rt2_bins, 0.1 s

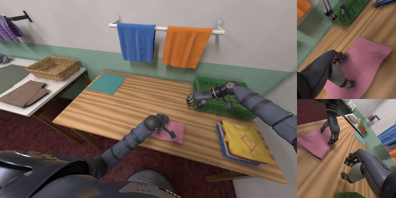R 589 -168 114, 7 14 -99, -2 99 14, 28, tips 15 26 124, 21 68 125, 4 68 125, -13 68 122, -28 70 109. L 440 1 20, 1 0 -100, -92 38 -1, 78, tips 16 0 124, 21 -93 125, 4 -94 126, -13 -94 122, -27 -95 107. Base. Head 14 48. Camera 126 19 628, 65 16 -74, 24 -97 0

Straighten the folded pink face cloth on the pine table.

0 128 128 128 128 128 128 182 128 128 128 128 128 128 128 128 128 128 128 128 128 128 128 130 128 128 128 128 118 48 128 128 128 128 128 128 128 128 128 128 128 128 128 128 128 128 128 128 128 128
